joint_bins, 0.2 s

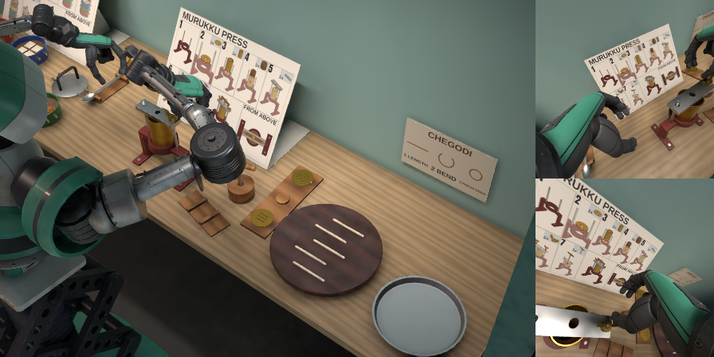R joints 113 38 -95 116 66 -92 95, 501 -80 218, 0 0 -100, 95 -31 0, 38, tips 20 23 124, 24 75 125, 6 76 125, -10 40 66, -21 40 59. L joints 90 76 -74 123 87 -57 45, 480 173 224, -8 -38 -92, -98 20 0, 44, tips 15 -17 124, 23 -76 125, 6 -76 125, -10 -40 66, -21 -39 60. Torso joints 235. Base. Camera -409 -1111 1445, 51 44 -74, 62 -78 -4

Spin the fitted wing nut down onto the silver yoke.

128 127 130 137 130 122 136 103 127 128 128 128 128 128 128 128 128 128 128 128 128 128 128 128 128 128 128 128 128 127 118 128 128 128 128 128 128 128 128 128 128 128 128 128 128 128 128 128 128 128
